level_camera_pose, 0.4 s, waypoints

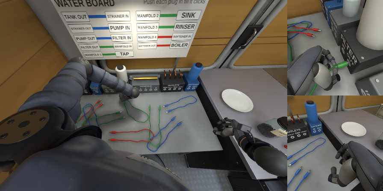R 373 498 162, -35 86 36, 72 0 69, 14, tips 17 26 107, 17 67 107, 6 44 74, -10 40 66, -22 39 60. L -146 667 483, 11 86 51, 99 -15 4, 0, tips 18 -37 106, 19 -56 108, 6 -44 73, -10 -40 65, -21 -39 58. Base. Head 25 54. Camera 702, 0 81 58, 100 0 0
R593624290465586536572500569014t500500500i500500500m500500500r500500500l500500500 L463667371511586551599485504000t500500500i500500500m500500500r500500500l500500500 B500500500 E500500

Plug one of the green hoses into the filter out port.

R593624290466587535571500570015t500499500m500500501 L463666372511585551599485502000t503479486i504522484m500500496r500500496l501499497 E499500
